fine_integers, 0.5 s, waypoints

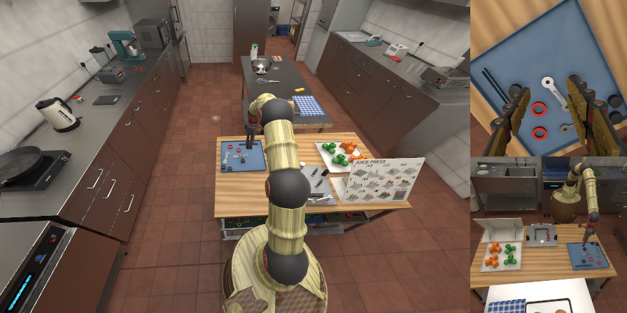R 698 -264 986, -1 0 -100, -64 76 1, 53. Base. Camera 50 156 1792, 57 -26 -78, -42 -91 0
69755,-26444,98641,10764,-29445,-63,5275,0,0,0

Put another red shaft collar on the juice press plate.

79185,-22111,95893,10421,-29680,47,5275,12,14,0
